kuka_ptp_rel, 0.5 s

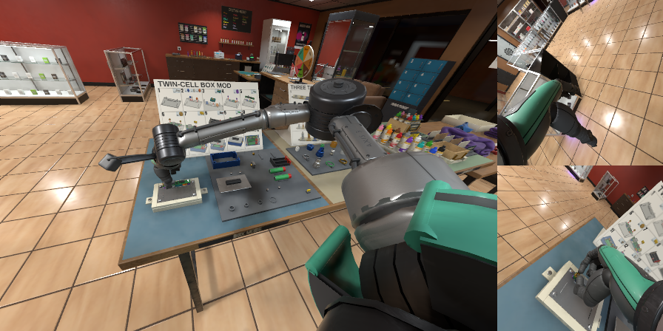R joints 117 44 -115 111 57 -65 84, 559 -133 37, 5 0 -100, 99 -11 6, 0, tips 16 35 107, 19 54 108, 7 44 73, -10 41 65, -22 40 59. L joints 110 68 -61 106 69 -111 58, 477 359 298, 0 0 -100, -85 -53 0, 96, tips 15 12 123, 21 -106 124, 4 -106 125, -13 -107 122, -28 -104 102. Torso joints 232. Base. Head -40 30. Camera 130 -59 398, 59 -56 -59, -64 -76 9

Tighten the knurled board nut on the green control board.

R: PTP_REL {A1 0.07, A2 0.19, A3 0.02, A4 0.13, A5 0.03, A6 -0.01, A7 -0.08}
R: GRIP(4.1)
R: SET_thumb({thumb_x -5.3, thumb_y -6.9, thumb_z 1.6})
R: SET_index({index_x 2.5, index_y 8.5, index_z 2.0})
L: PTP_REL {A1 0.04, A2 -0.05, A3 0.01, A4 0.06, A5 0.01, A6 -0.08, A7 0.07}
